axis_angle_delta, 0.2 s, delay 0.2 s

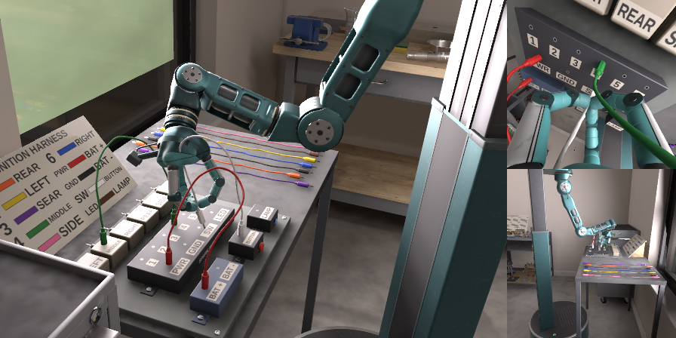R 438 64 881, -23 30 -92, -54 -83 -14, 1, tips 0 -10 137, 4 2 136, -10 6 136. Base. Camera 434 888 1397, -11 -88 -46, -99 9 6

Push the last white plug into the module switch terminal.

position: -0.3 0.1 -1.0; rotation: -0.42 0.90 0.14 0.4; gripper: 0.0; thumb: 0.0 1.3 -1.0; index: -1.6 -0.9 -1.5; middle: 1.6 -0.9 -1.3
base: 0.0 0.0 0.0
